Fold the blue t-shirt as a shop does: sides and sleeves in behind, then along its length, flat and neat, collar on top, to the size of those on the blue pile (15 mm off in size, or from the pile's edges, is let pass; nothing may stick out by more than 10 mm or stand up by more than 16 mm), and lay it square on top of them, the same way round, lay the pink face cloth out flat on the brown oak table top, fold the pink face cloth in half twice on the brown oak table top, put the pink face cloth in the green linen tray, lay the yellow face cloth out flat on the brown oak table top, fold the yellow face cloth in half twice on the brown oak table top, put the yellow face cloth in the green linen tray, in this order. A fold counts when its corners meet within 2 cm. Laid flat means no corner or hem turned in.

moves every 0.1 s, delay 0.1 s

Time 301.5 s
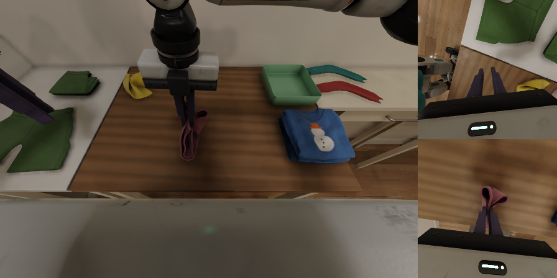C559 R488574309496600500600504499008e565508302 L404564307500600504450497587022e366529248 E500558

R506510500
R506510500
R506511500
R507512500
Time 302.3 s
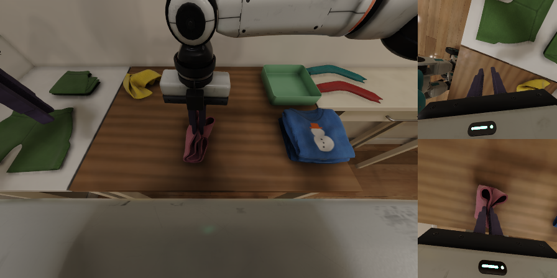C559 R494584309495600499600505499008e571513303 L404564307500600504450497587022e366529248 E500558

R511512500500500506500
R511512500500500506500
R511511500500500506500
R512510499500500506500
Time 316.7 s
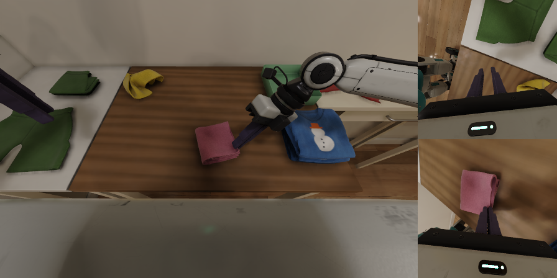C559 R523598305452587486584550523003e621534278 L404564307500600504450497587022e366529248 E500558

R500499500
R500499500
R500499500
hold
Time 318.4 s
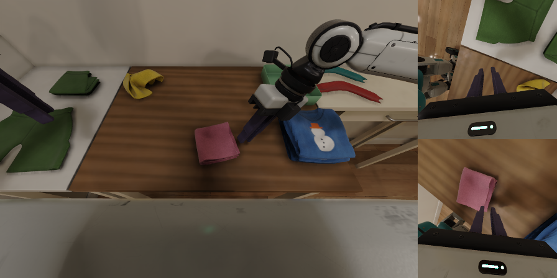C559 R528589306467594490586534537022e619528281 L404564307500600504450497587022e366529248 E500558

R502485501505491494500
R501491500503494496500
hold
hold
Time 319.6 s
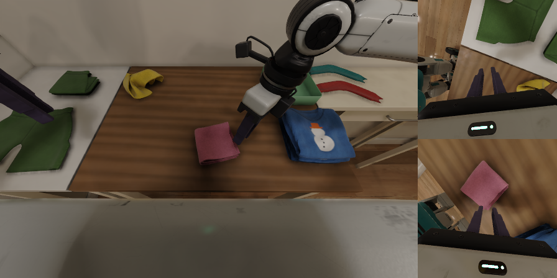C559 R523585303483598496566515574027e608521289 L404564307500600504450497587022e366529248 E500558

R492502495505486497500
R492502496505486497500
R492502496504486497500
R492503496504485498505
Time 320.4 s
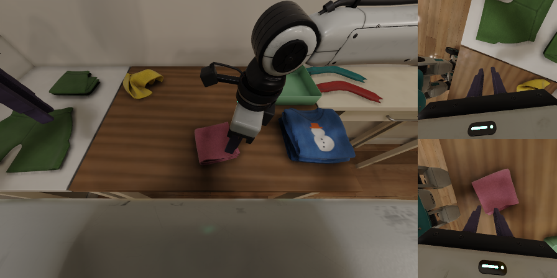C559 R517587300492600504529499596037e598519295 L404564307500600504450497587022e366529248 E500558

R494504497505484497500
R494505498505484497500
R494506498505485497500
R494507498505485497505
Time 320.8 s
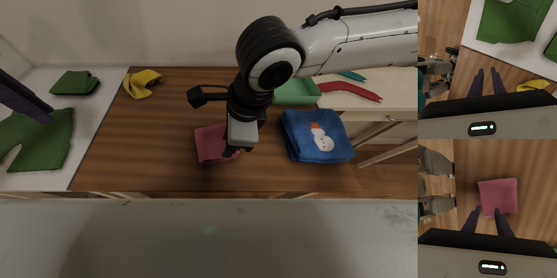C559 R514589299495599511502489599042e592518298 L404564307500600504450497587022e366529248 E500558

R494509498504484497500
R495509498504485498500
R496509499504488498500
R498509499503491498500
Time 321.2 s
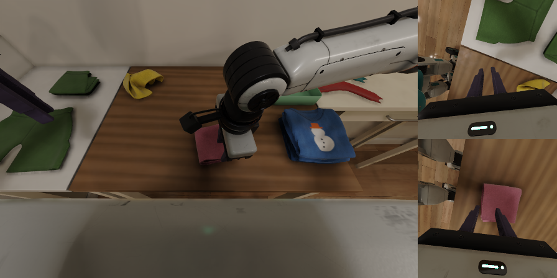C559 R511593298496599516479483596047e588519300 L404564307500600504450497587022e366529248 E500558

R499509499
R500508500
R500508501
R500508500
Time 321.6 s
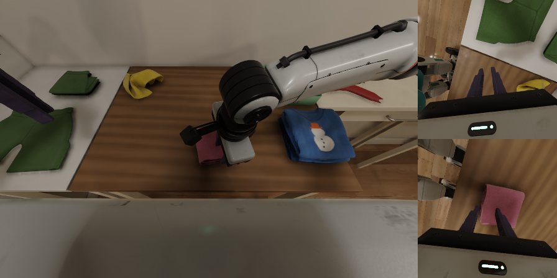C559 R511596298496598517475482595047e587520301 L404564307500600504450497587022e366529248 E500558

R500508500
R500507500
R500507500
R500507500
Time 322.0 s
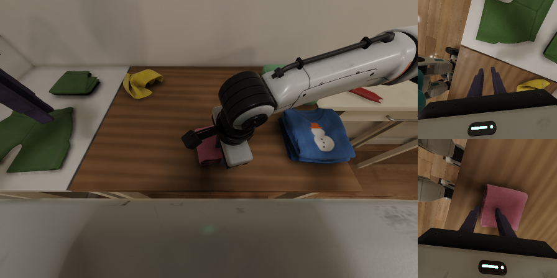C559 R511600298496598517476483595047e587522301 L404564307500600504450497587022e366529248 E500558

hold
hold
R500500500
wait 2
R500502500
R500503500
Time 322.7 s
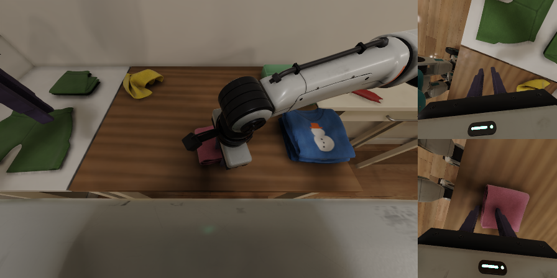C559 R511601298496598517476482595047e586524301 L404564307500600504450497587022e366529248 E500558

R500504501
R500504501
R500504501
hold
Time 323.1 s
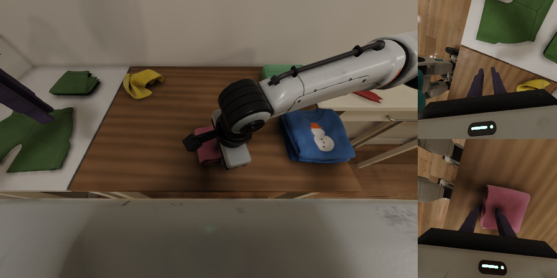C559 R511602298496598517476482595047e586524301 L404564307500600504450497587022e366529248 E500558

hold
R500503501
R500504501500500500500
hold
R500503500
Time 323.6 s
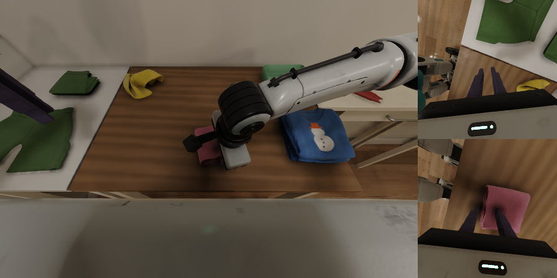C559 R511603298496598518476481595047e586524302 L404564307500600504450497587022e366529248 E500558

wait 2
R500503500499499500495
hold
R500503501500500500489
R499503503501500501500
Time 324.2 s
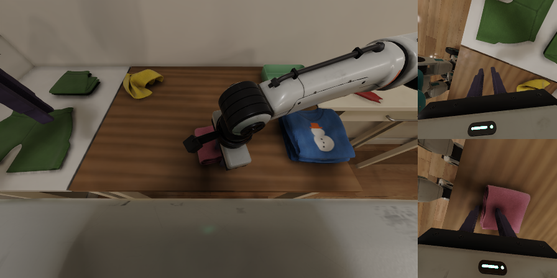C559 R511603299495598519475481595038e587524301 L404564307500600504450497587022e366529248 E500558

R500504502502500501490
R500504503503500501490
R500504501503500500494
R500503502503500500500
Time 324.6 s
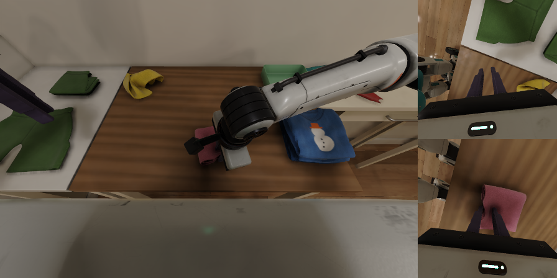C559 R510602300494597524476475594023e587524301 L404564307500600504450497587022e366529248 E500558

R500504502502500501492
R500504503502500501500
R500503502501500500492
R500503503
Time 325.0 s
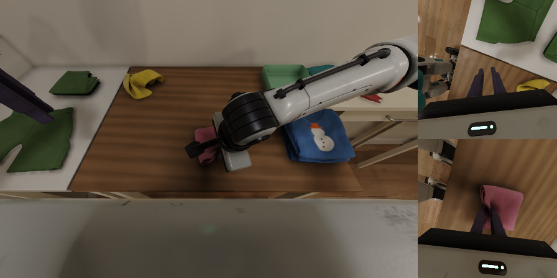C559 R510602301492596528476471593013e587524301 L404564307500600504450497587022e366529248 E500558

R500504503
R500503503
R500503503500500500494
R500503503
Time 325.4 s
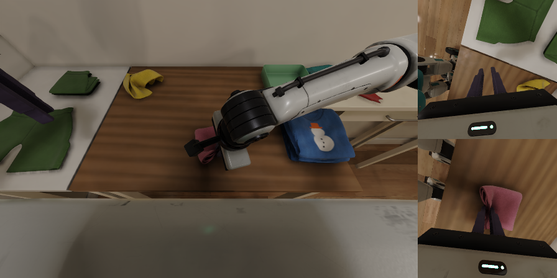C559 R510602302493596528476471593010e587524301 L404564307500600504450497587022e366529248 E500558

R500503502500500500495
R500503502499500500495
R500503502499500500495
hold
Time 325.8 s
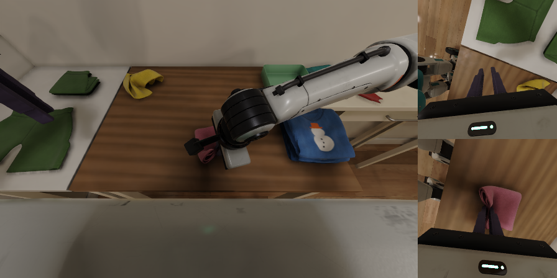C559 R510602302492596528476471593009e587524301 L404564307500600504450497587022e366529248 E500558

R500504501
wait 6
R500503501
R500499502
R500494503
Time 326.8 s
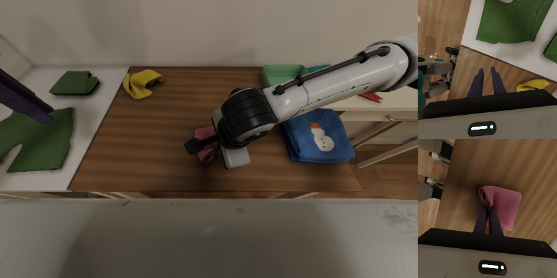C559 R510602302492596528476471593009e587524301 L404564307500600504450497587022e366529248 E500558

R499492504
R499491504
R499490504
R499490503
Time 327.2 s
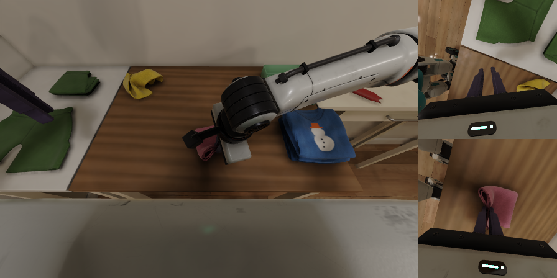C559 R509598304492596527476472593008e587522301 L404564307500600504450497587022e366529248 E500558

R500493502
hold
hold
R500500500501500500500
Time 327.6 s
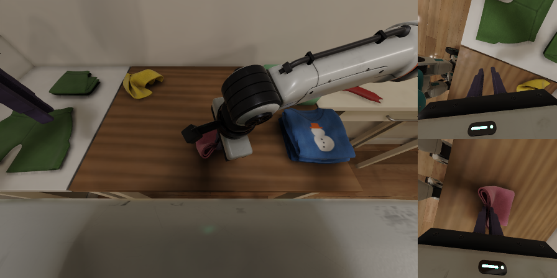C559 R509596304492596527476472593008e588521301 L404564307500600504450497587022e366529248 E500558

hold
hold
R498493505
R496484510
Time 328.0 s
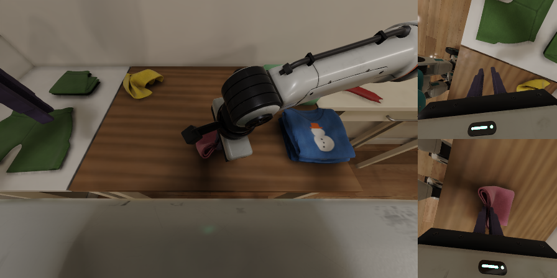C559 R509595305493596528476471593008e587521301 L404564307500600504450497587022e366529248 E500558

R496480513
R497479514
R498478515
R499478515
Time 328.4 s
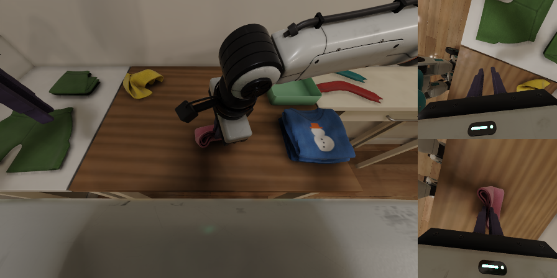C559 R508586310492596528476471593008e587517300 L404564307500600504450497587022e366529248 E500558

R500476516
R501475517
R502475518
R502476519e500487496
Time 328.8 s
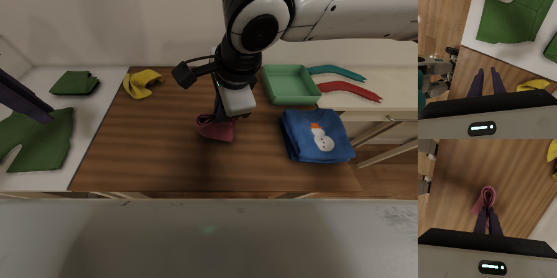C559 R508574319492596528476471593008e588512298 L404564307500600504450497587022e366529248 E500558

R504477519
R506479519501501500500
R511481519501502500500
R517482519500502500500
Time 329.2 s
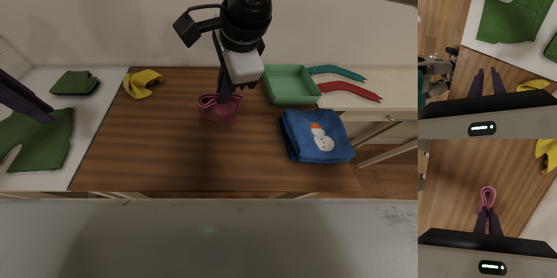C559 R510566326493596528476471593008e589508297 L404564307500600504450497587022e366529248 E500558

R523483519500503500500
R527483520500504499500
R529485519500503499500
R531488518500503500500
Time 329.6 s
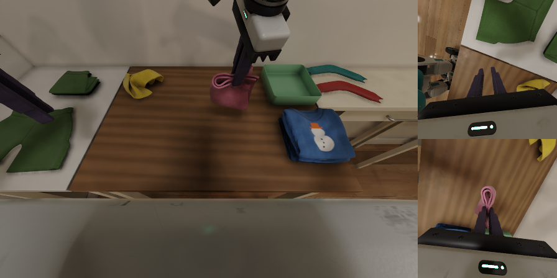C559 R523557336495596527481472594008e596507293 L404564307500600504450497587022e366529248 E500558

R531491518500504500500
R529493517499504500500
R527494516500503500500e511499493
R528495516500503499500e510498493
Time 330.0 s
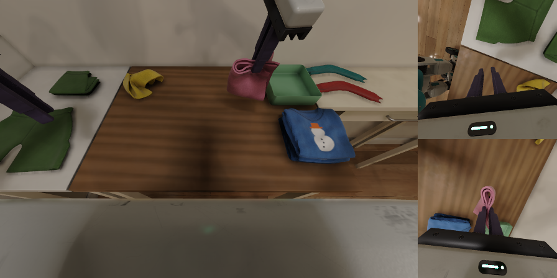C559 R534554342495596526485473595008e601508291 L404564307500600504450497587022e366529248 E500558

R529495515500504499500
R528495515500504500500
R528495515500503500500
R528496514500503500500
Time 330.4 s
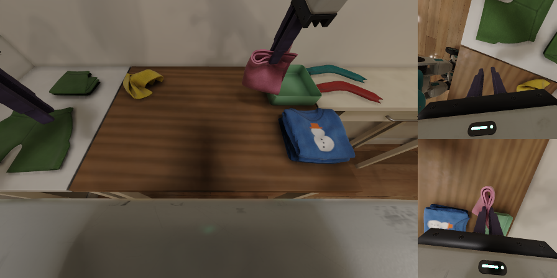C559 R547552349497596526489474596008e605509288 L404564307500600504450497587022e366529248 E500558

R528497513500503500500
R528497512500503500500
R529498512499504499500
R528498512e504499496
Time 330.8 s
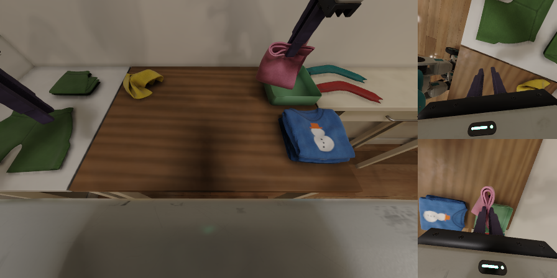C559 R561551355498597525494475597008e609510286 L404564307500600504450497587022e366529248 E500558

R527498511500503500500e505498495
R526498510500503500500
R526499509500503500500
R525499509500503500500
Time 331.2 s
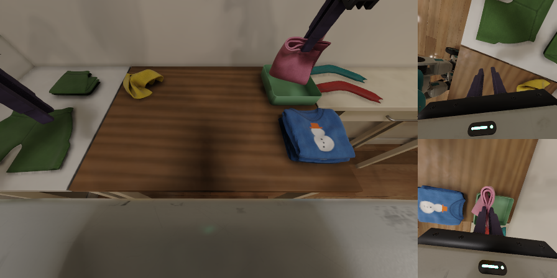C559 R571550360499597524497476597008e611510284 L404564307500600504450497587022e366529248 E500558

R524499508500503500500
R522499507
R513500504
R504500501
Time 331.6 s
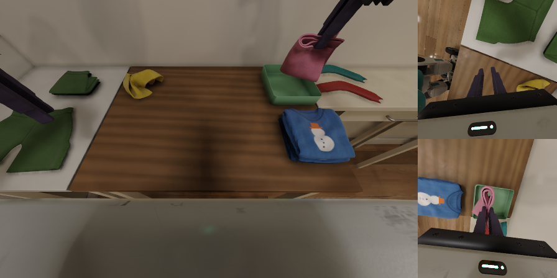C559 R582550363500597524500476597008e612511283 L404564307500600504450497587022e366529248 E500558

R500500500500501499500
hold
hold
R500500500500501501500
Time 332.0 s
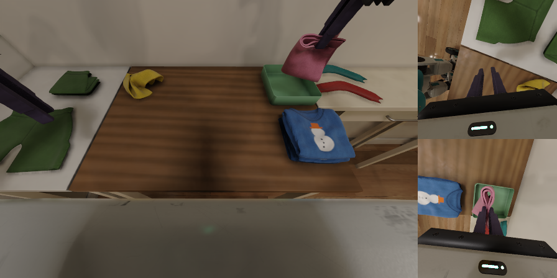C559 R582550363501597524500476597008e612511283 L404564307500600504450497587022e366529248 E500558

hold
hold
B505500500
B518500500
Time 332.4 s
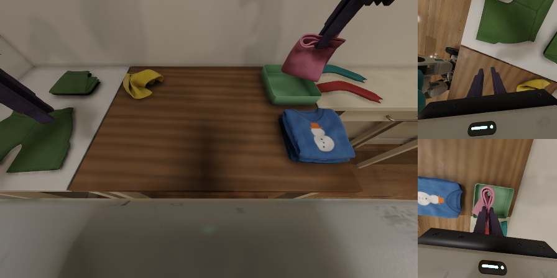C558 R582549363500597524501476597008e612511284 L404564307500600504450497587022e366529249 E500558

B531500500
B536500500
B529500500
B513500500
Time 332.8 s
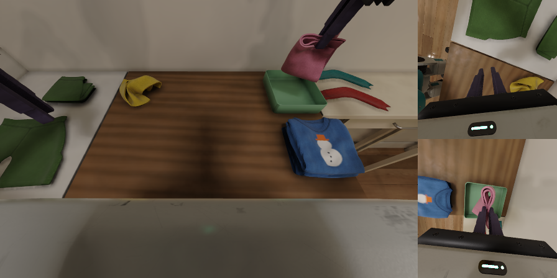C559 R582550363500597524501476597008e612511281 L404564307500600503450497587022e366529246 E500558

hold
hold
hold
hold
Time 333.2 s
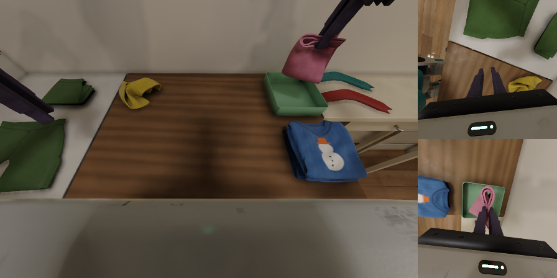C559 R582550363500597524501476597008e612511283 L404564307500600504450497587022e366529248 E500558

hold
hold
hold
hold
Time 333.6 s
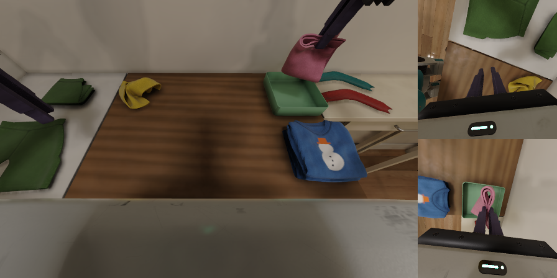C559 R582550363500597524501476597008e612511283 L404564307500600504450497587022e366529248 E500558

hold
hold
hold
hold
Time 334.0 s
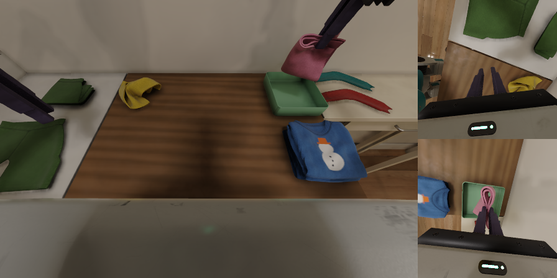C559 R582550363500597524501476597008e612511283 L404564307500600504450497587022e366529248 E500558

hold
hold
hold
R503502505
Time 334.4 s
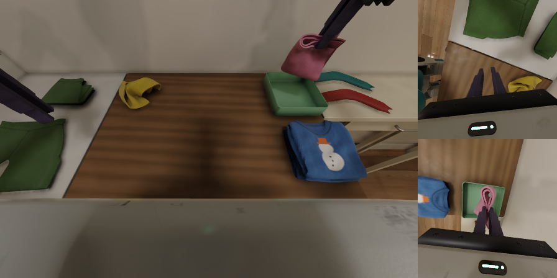C559 R582550363500597524501476597008e612511283 L404564307500600504450497587022e366529248 E500558

R506505509
R507507511
R506506512
R506507511
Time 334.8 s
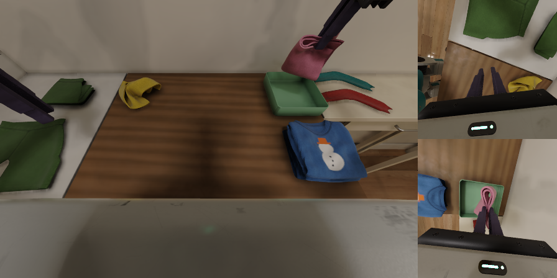C559 R584552367500597524501476597008e610512285 L404564307500600504450497587022e366529248 E500558

R506508511
R507509511
R506510511
R505511510
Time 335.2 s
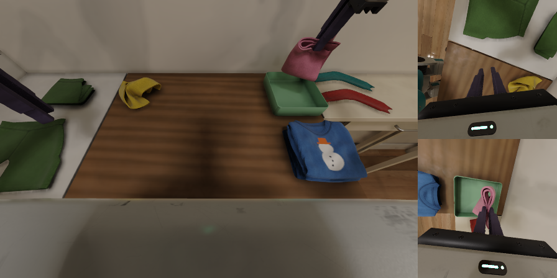C559 R587556372500597524501476597008e609513287 L404564307500600504450497587022e366529248 E500558

R504511510
R504512510
R503513509
R503515509
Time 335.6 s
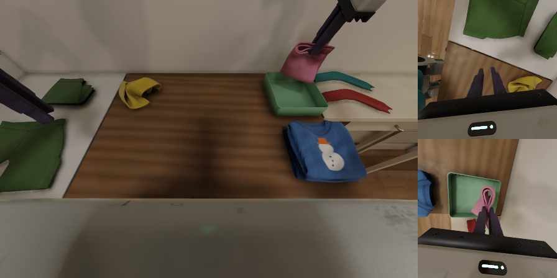C559 R589562376500597524501476597008e606516290 L404564307500600504450497587022e366529248 E500558

R503516509
R502517508
R501517507
R501517504
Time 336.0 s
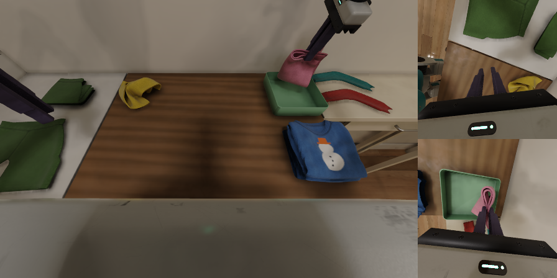C559 R590568380500597524501476597008e605519291 L404564307500600504450497587022e366529248 E500558

R501518501
R501518498502501500500e510506495
R500518495e513505491
R500517493502500500500
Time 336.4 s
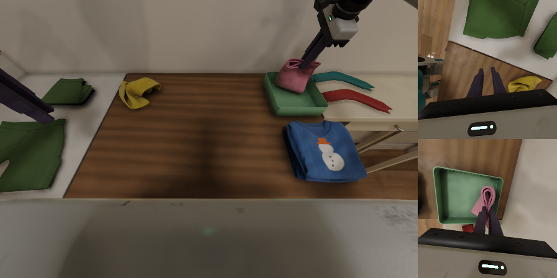C559 R590577380501597526501474597008e606522291 L404564307500600504450497587022e366529248 E500558

R500516492503500501500
R500515490503500501500
R500514488502500500500
R499513488502500500500
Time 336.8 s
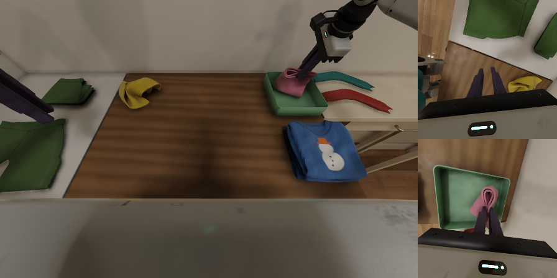C559 R590583376500596529501471596008e613525286 L404564307500600504450497587022e366529248 E500558

R500513487502500501500
R500512487502500501500
R500511487502501500500
R500510487502501500500
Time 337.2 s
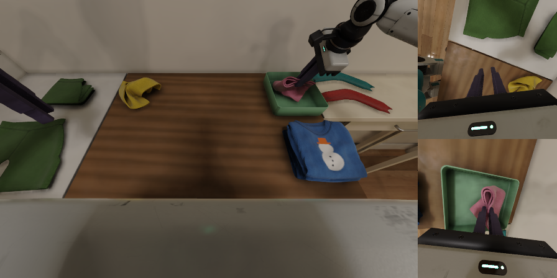C559 R590589370500595533501467595008e619528280 L404564307500600504450497587022e366529248 E500558

R500509487503500500500
R500509487
R500509488502500500500
R500508488502500500500
